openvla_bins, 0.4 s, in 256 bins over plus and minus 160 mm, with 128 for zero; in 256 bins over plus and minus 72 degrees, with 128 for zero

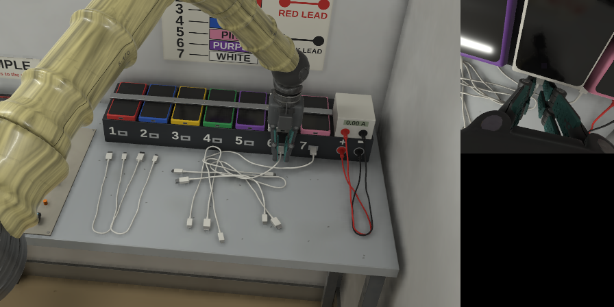R 127 -8 1456, -4 81 59, 100 8 -4, 15. Base. Camera 974, 3 -77 -64

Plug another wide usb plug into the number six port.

129 124 132 128 128 128 1 128 128 128
